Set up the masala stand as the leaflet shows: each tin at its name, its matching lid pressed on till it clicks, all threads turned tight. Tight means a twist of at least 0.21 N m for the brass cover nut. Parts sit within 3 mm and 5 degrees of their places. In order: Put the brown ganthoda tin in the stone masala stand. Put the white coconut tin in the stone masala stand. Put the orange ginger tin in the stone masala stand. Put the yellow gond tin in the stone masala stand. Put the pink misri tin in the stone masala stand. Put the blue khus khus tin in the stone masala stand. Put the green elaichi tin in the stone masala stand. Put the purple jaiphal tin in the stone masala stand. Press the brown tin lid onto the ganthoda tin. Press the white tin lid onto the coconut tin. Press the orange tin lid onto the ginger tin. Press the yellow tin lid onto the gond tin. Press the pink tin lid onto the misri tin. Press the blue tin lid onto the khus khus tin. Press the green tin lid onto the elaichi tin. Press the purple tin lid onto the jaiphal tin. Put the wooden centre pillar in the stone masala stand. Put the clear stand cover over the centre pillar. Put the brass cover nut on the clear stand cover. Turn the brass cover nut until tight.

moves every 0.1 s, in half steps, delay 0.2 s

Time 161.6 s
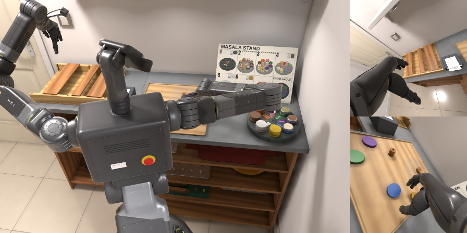C541 R505746543501600497458503591063t515508624i523586625m506585625r490540566l479539560e577674478 L362644543500600500518500402096t515512623i521394624m504394625r487393622l472396602e327644471

R486508497e494506513
Re499502502
hold
hold
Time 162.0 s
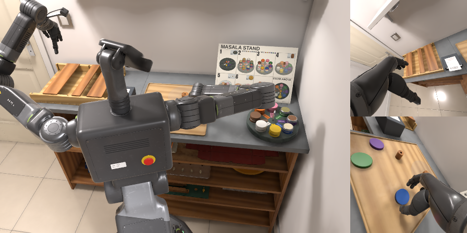C541 R500749542502600498457503590063t515508624i523586625m506585625r490540566l479539560e575676482 L362644543500600500518500402096t515512623i521394624m504394625r487393622l472396602e327643471

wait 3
R500500500
R501500498
hold
hold
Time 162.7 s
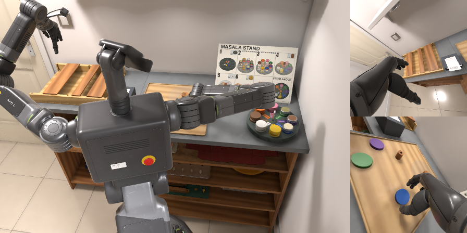C541 R501749542501600498457503590063t515508624i523586625m506585625r490540566l479539560e575676482 L362644543500600500518500402096t515512623i521394624m504394625r487393622l472396602e327644471

hold
R498502499
R498510499
R499522497
R499530497
R499526497
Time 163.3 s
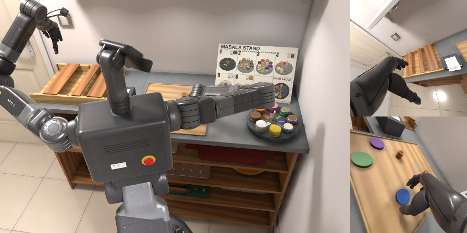C541 R500751542501600498457503590063t515508624i523586625m506585625r490540566l479539560e575677483 L362644543500600500518500402096t515512623i521394624m504394625r487393622l472396602e327644471

R500516500
R500508500
hold
hold
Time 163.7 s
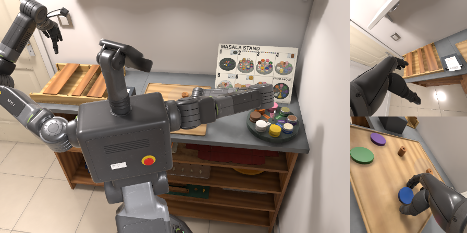C541 R500755542501600498457503590063t515508624i523586625m506585625r490540566l479539560e574678483 L362644543500600500518500402096t515512623i521394624m504394625r487393622l472396602e327644471

hold
Rt500503500i500497500m500497500
Rt500505500i500495500m500495500
Rt500505500
Rt500504500i500495500m500495500
Rt500504500i500495500m500495500
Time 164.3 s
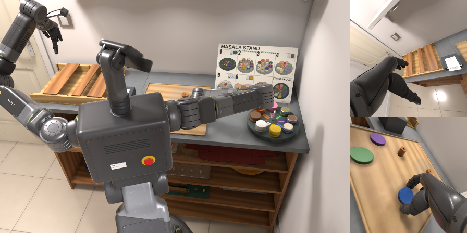C541 R500755542501600498457502590056t515511624i523583625m506582625r490540566l479539560e574679484 L362644543500600500518500402096t515512623i521394624m504394625r487393622l472396602e327644471

Rt500504500i500495500m500495500
Rt500499500i500495500m500501500
Ri500495500m500501500
Ri500495500
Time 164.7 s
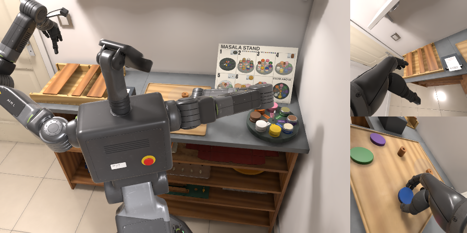C541 R500755542501600498457502590050t515514625i524580625m506578625r490540566l479539560e574679484 L362644543500600500518500402096t515512623i521394624m504394625r487393622l472396602e327644471

Ri500495500
Ri500495500
Rt500502500i500499500m500499500
Rt501518498i499492499m500492499r500500498l500501499
Rt502534493i498484497m500485496r500500497l501500497
R501500496t504542486i498477494m500480493r500500497l501500497
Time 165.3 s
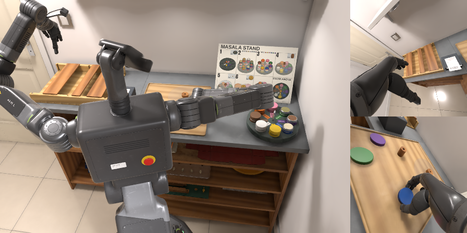C541 R500755542501600498457502590051t515512624i524577626m506579625r490540566l479539560e574679484 L362644543500600500518500402096t515512623i521394624m504394625r487393622l472396602e327644471

R508496494t504540487r500500497l501501497
R518486491500502500500t504541486i497474493m499478493r500500497l501501497
R547462487500504500500i497475493r500500497
R577434480500506500500t504542485r500500497l500500498
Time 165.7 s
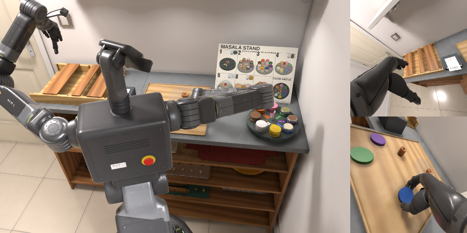C541 R501755542501600498457502590044t515517624i525576625m507576625r490540563l479539556e574678483 L362644543500600500518500402096t515512623i521394624m504394625r487393622l472396602e327644471

R614414469500510500500
R636404460498512499500i497476494m500480494r500501497l500500498
R651414455498512499500
R653434455498512499500
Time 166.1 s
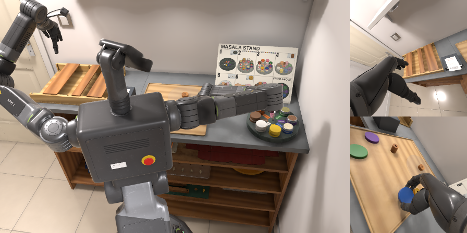C541 R514745539501600498460502592044t515516625i525575625m505575625r490540559l479540554e580669469 L362644543500600500518500402096t515512623i521394624m504394625r487393622l472396602e327644471

R658462457498514499500m500480493r499501499l500501499e492442381
R656482458498512499500e487460402
R660494458498512499500e486478419
R658498457498512499500r500502499l500501499e487496432
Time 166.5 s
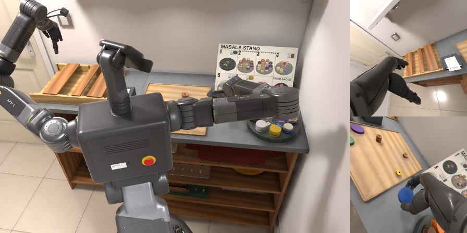C541 R543732530501600497468503595044t515516625i524576625m506576625r490541557l479540552e582655443 L363644542500600500518500402096t515512623i521394624m504394625r487393622l472396602e327644471

R656498458498514499500
R657498456498514499500
R654498458498512499500
R654498458499512497500
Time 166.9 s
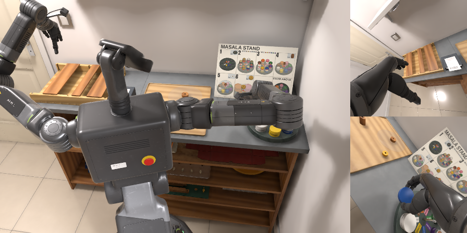C541 R574732522501600496477504597044t515516625i524576625m506576625r490543556l478542551e579654429 L363644543500600500518500402096t515512623i521394624m504394625r487393622l472396602e327643471

R645498461499512497500
R632498465499510497500
R607498471498508499500
R582500477498506499500
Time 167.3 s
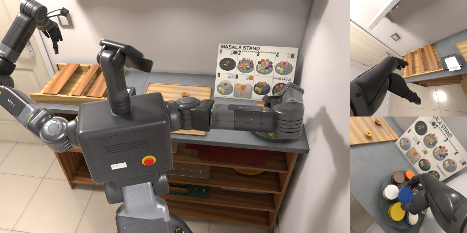C541 R604732514500600495485505599044t515516625i524576625m506576625r490543556l478542551e579659426 L363644542500600500518500402096t515512623i521394624m504394625r487393622l472396602e327643470

R549510487
R527522495499504497500
R509530499
R502530501
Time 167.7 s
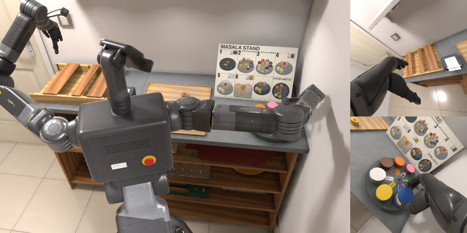C541 R621733509500600495489505599044t515516625i524576625m506576625r490543556l478542551e580664430 L363644542500600500518500402096t515512623i521394624m504394625r487393622l472396602e326644470

R500522500
R497512501
hold
hold
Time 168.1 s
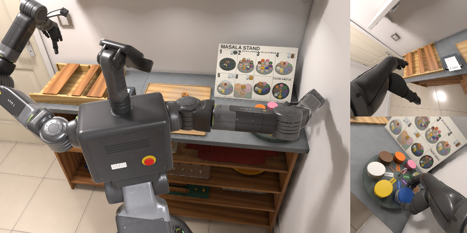C541 R622738509501600494491506599044t515516625i524576625m506576625r490543556l478542551e581666431 L363644542500600500518500402096t515512623i521394624m504394625r487393622l472396602e326644470

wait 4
R497496503
hold
hold
hold
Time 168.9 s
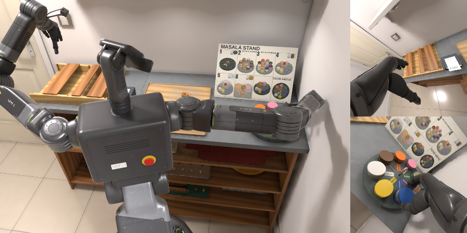C541 R622739509501600494491506599044t515516625i524576625m506576625r490543556l478542551e581666431 L363644542500600500518500402096t515512623i521394624m504394625r487393622l472396602e326644470

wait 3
R497502501499500502500
R497508501499500504500
R497514503
R497516501499500502500
R497516501t505542485
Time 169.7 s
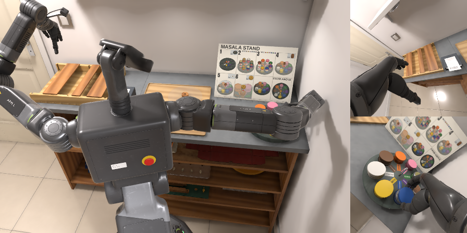C541 R622740509499600494491506599044t515516625i524576625m506576625r490543556l478542551e581666432 L363644542500600500518500402096t515512623i521394624m504394625r487393622l472396602e326644470

R498516499
R497516501
R497516501
R498518499
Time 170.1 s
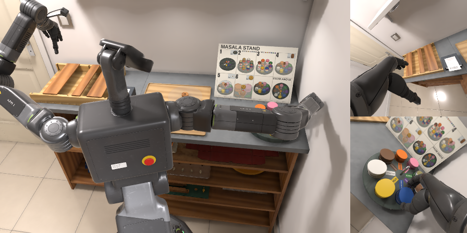C541 R622744510498600494491506599044t516516625i524576625m506576625r490543556l478542551e581668433 L363644542500600500518500402096t515512623i521394624m504394625r487393622l472396602e326644470

R498522499
hold
R498518499497498501500
R498510499
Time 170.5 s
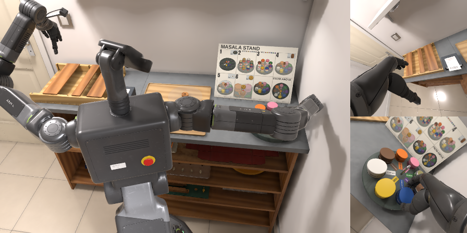C541 R622744510499600495491505599044t515515624i524574625m506574624r490543556l478542551e581669434 L362644542500600501518501402096t515512623i521394624m504394625r487393622l472396602e327643471

R498498499
R498490499
R498484499
R498484499
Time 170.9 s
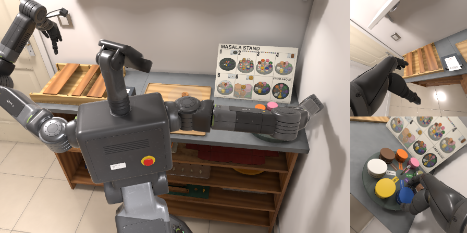C541 R622744510498600495490505599044t515515624i524575625m506574624r490543556l478542551e581669434 L362644542500600500518500402096t515512623i521394624m504394625r487393622l472396602e327644470

hold
hold
hold
hold
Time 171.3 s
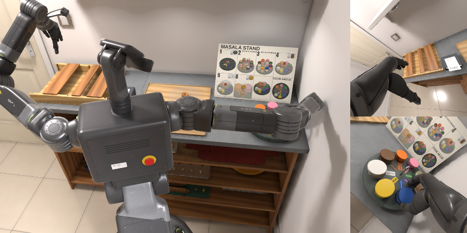C541 R622742510498600494490506599044t515516624i524575625m506575625r490543556l478542551e581668433 L363644542500600500518500402096t515512623i521394624m504394625r487393622l472396602e326644470

hold
hold
hold
R497502501t501525495i498487498m500489497
R497506501t500502500i500499500m500499500
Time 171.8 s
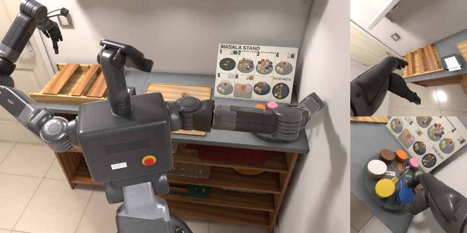C541 R622742510498600494490506599044t515516624i524575625m506575625r490543556l478542551e581668433 L363644542500600500518500402096t515512623i521394624m504394625r487393622l472396602e326644470

R497508501t500499500i500501500m500501500
R497506501t500499500i500501500m500501500
Rt500499500i500502500m500502500
R497498501t500499500i500502500m500502500
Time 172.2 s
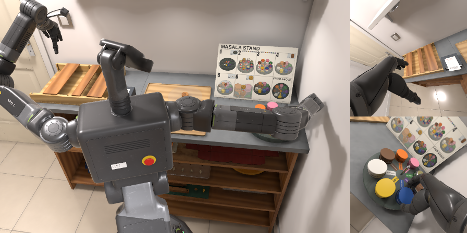C541 R622744510498600494490506599049t515513625i525577626m506576625r490543556l478542551e581668434 L363644542500600500518500402096t515512623i521394624m504394625r487393622l472396602e326644470

R498490499t500494499i500507500m500508500r500499502l500499501
R497480501t500493499i499508500m500509500r500498506l501498505
R488456504t500496500m500505500r500499505l500499504
R473436510500496500500t500500501r500499503l500499503
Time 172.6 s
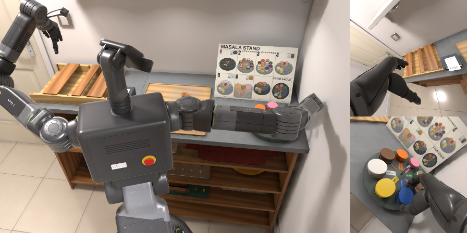C541 R622743510498600494490506599061t515508624i524583626m506584625r490542558l478541552e581668433 L363644542500600500518500402096t515512623i521394624m504394625r487393622l472396602e326644470

R440430522500492500500t500502500r500500502l501498503
R406442533500486500500r500500502
R371464544500482500500t500501500r500500502l501499502
R350482550500478500500r500500502l500500502
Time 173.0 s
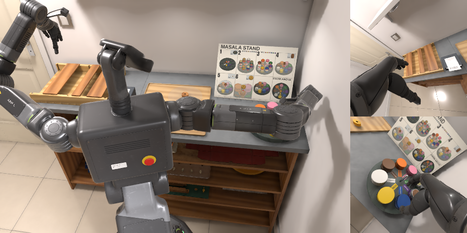C541 R615733512498600494487506599062t515508624i524586626m506585625r490541562l479539557e581664430 L363644542500600500518500402096t515512623i521394624m504394625r487393622l472396602e326644470

R339494550502476501500r500500502
R336498547502476501500r500500502l500501501
R335500543502478501500l500501501
R331498537500478500500r500499501
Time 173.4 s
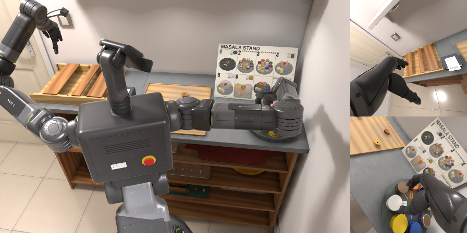C541 R587729521500600494473505596062t515508624i524586626m506585625r490541565l479538559e580659429 L363644542500600500518500402096t515512623i521394624m504394625r487393622l472396602e326644470

R330498535502476501500
R331498531502476501500
R330500526502476501500e509518571
R330498522502476501500e507532585
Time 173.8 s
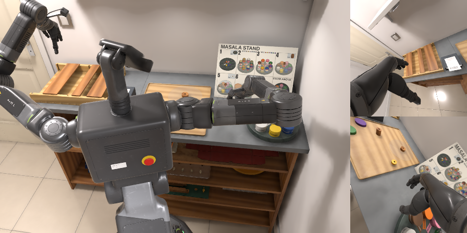C541 R555729528501600495458505591062t515508624i524586626m506585625r490540566l478539560e581655436 L363644542500600500518500402096t515512623i521394624m504394625r487393622l472396602e327643470

R327498517502476501500
R326498514502478501500
R323502509502478501500
R325506505502478501500
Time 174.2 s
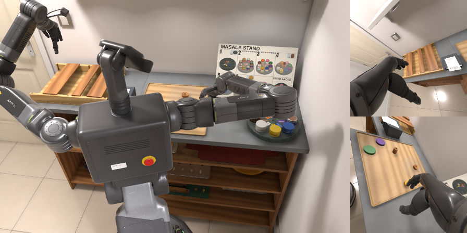C541 R519730532502600497443504582062t515508624i524586626m506585625r490540566l478539560e582663457 L363644543500600500518500402096t515512623i521394624m504394625r487393622l472396602e327644471

R322524502502476501500e449572656
R327544500500478500500e426572659
R335564494502478501500e411580643
R351574491502480501500e405584617
